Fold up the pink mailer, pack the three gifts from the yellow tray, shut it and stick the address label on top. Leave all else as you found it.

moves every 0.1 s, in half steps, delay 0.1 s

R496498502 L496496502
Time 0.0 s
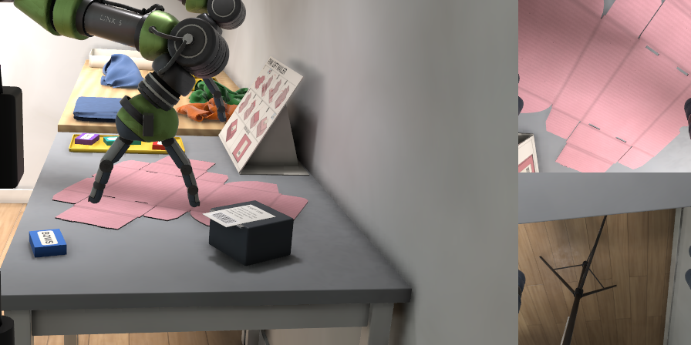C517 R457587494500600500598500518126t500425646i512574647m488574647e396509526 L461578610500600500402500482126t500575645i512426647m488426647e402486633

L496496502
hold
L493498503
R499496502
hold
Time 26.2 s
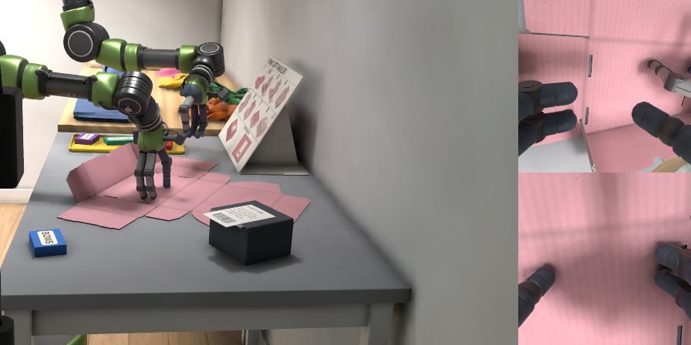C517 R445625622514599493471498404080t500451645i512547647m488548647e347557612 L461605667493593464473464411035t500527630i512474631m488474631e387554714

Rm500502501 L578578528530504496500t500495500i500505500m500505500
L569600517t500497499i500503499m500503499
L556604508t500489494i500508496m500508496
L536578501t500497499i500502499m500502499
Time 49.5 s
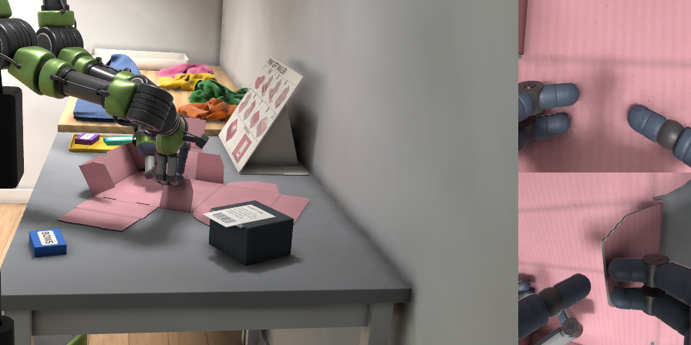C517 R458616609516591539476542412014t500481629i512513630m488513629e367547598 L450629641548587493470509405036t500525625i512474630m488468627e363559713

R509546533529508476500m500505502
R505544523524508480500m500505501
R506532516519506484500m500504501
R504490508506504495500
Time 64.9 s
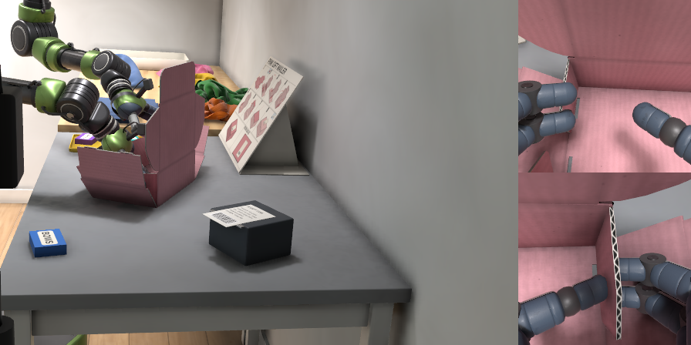C517 R439621602555577467474478406000t500495625i512510630m488507631e320560613 L443602650580556480473505404040t500529629i512472631m488472631e339557733

L489496512482502456500
L492498511485500462500
L493500510489498468500
L495502507490500473500
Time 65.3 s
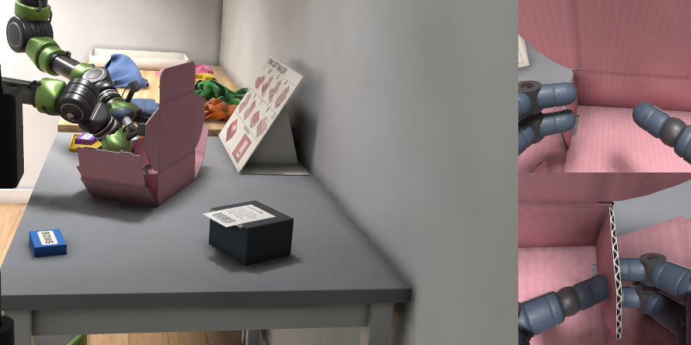C517 R439621602555577467474478406000t500495625i512510630m488507631e320560613 L442601651591534475473502404040t500529629i512472631m488472631e335556737

L494504505493500475500
L495504507491500474500
L494504505491500474500
L497502508490500473500
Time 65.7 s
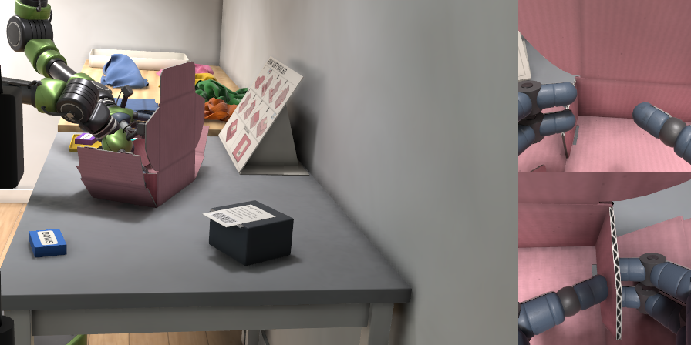C517 R439621602555577467474478406000t500495625i512510630m488507631e320560613 L441602652594520474473501404040t500529629i512472631m488472631e335556737

L500498507492498480500
L501498506495498487500
hold
hold
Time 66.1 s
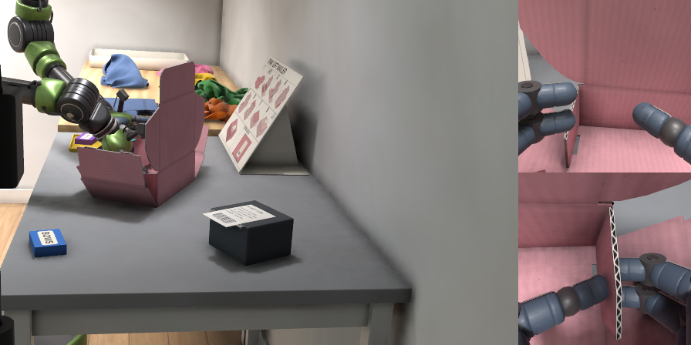C517 R439621602555577467474478406000t500495625i512510630m488507631e320560613 L441602653596511474474500403040t500529629i512472631m488472631e336556737

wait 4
L500498500
hold
L500498500
hold
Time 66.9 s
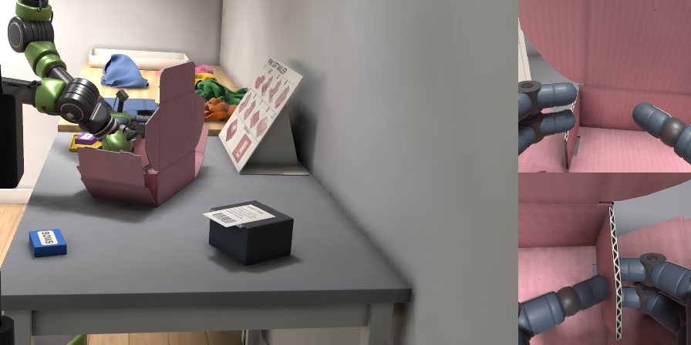C517 R439621602555577467474478406000t500495625i512510630m488507631e320560613 L441601653596510474474500403040t500529629i512472631m488472631e336556737

hold
L500508500497500490500
L499514502494498481500
L502518501493498478500
L506516502495498482500
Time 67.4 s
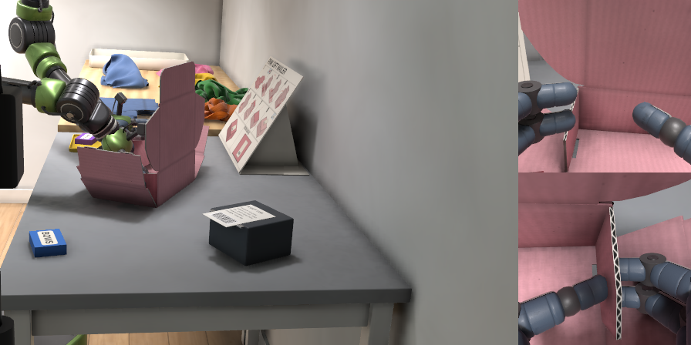C517 R439621602555577467474478406000t500495625i512510630m488507631e320560613 L441603653597502474474500403040t500529629i512472631m488472631e338557735

L516512499
L522512496499500494500
L529512494498500496500
L536510491498500496500
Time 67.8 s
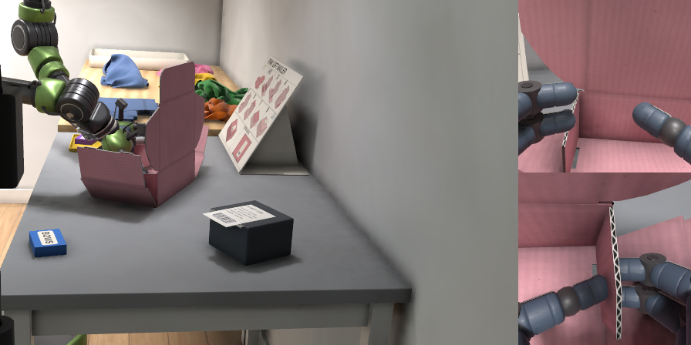C517 R439621602555577467474478406000t500495625i512510630m488507631e320560613 L444604653597498474474501403040t500529629i512472631m488472631e341558732

L540510492498500499500m500501499
L543510491498500503500
L544512489500498507500
L547516489501498508500
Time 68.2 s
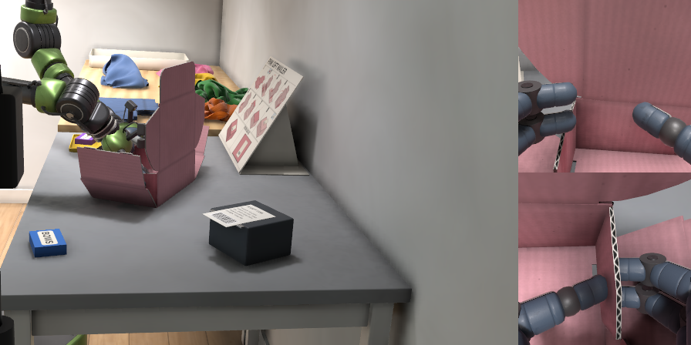C517 R439621602555577467474478406000t500495625i512510630m488507631e320560613 L450605651597501474474500403040t500529629i512472631m488472630e344559728

L544518489503500510500
R493518503499498504500t500508495i500489495m500491494 L539520490501500508500
R498516503495498507500t500503499i500496499m500497499 L526514494501500506500
R499514504490498508500t500499500i500500501m500501500 L516510499
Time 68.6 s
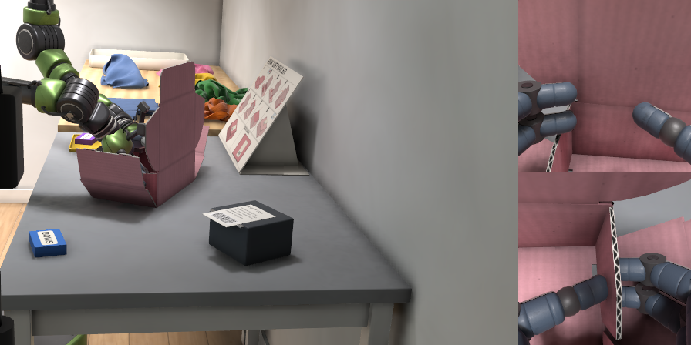C517 R439622602555577467475478406000t500495625i512511630m488508631e320560613 L456607649596509475474500403039t500529629i512472631m488473630e347559725

R499510504484498508500t500498500i500501500m500502500 Lm500499501
R500496503480498508500t500499500i500499499m500500499
R502454501t500498500i500500498m500501499
R500412500t500495501i500502499m500504500
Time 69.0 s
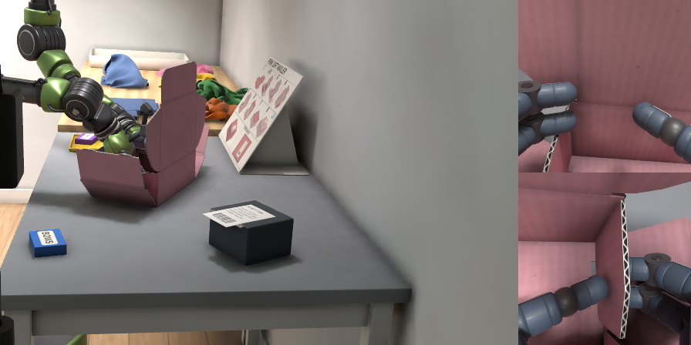C517 R439621603551576460477468408001t500493625i512513631m488509631e321560613 L457607649596510475474501403040t500529629i512472631m488472630e347559725

R498384499506500499500t500483502i500512499m500514500
R498384499517500497500t500477503i500519499m500518500
R500406500530502496500t500483503i500514500
R504428501539502496500i500506501
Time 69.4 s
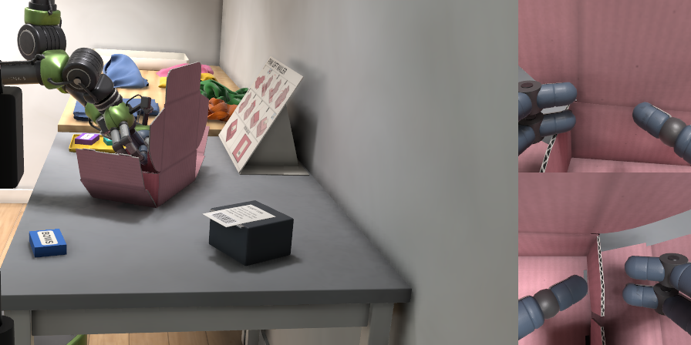C517 R438603603552578466476475406036t500473629i512528630m488525631e320560613 L457607649596509475475501403040t500529629i512472631m488472631e348559724

R506446502545502495500t500498501
R507454500546500493500
R505458496546500493500i500499500
R504458488548500495500
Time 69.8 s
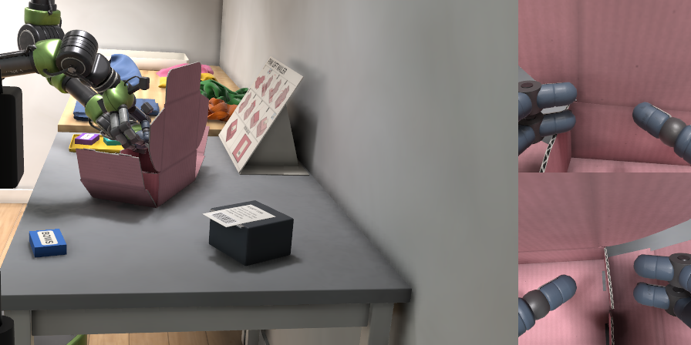C517 R440595603554583487475500403040t500471629i512528631m488528631e322560613 L457607649596509475475501403040t500529629i512472631m488472631e348559724

R498462474548500497500
R493466458547498499500
R483476427544496504500
R475486397540494509500
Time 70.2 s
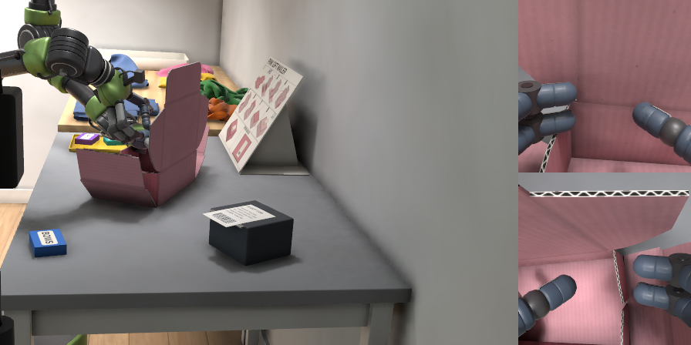C517 R439589598555583510476527407040t500471629i512528631m488528631e327560611 L457607649596509475475501403040t500529629i512472631m488472631e348559724

R468496375538492512500
R466504368537492514500
R465524375536492511500
R469548388537492509500
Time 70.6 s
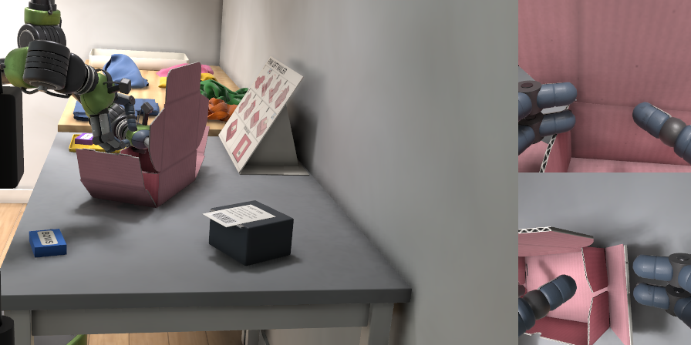C517 R434589577548582531478546414040t500471629i512528631m488528631e337558601 L457607649596510475474501403040t500529629i512472631m488472631e348559724

R474584418535494503500
R484610450533498499500
R491628481528500495500 Lm500501500
R498628499522500496500
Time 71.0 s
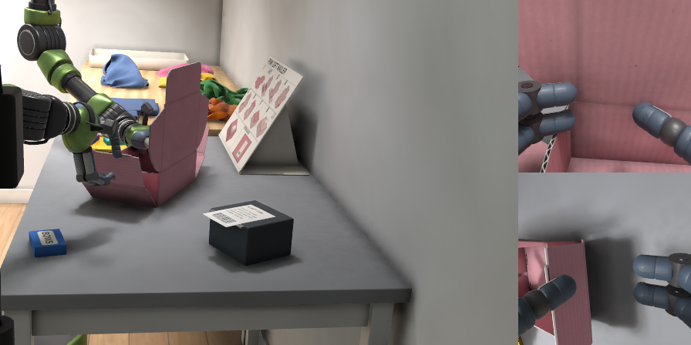C517 R430605566547574548480562424040t500471629i512528631m488528631e345554589 L457607649596510474474501403040t500529629i512472631m488472631e347559725

R500592507514500498500
hold
R498516506
hold
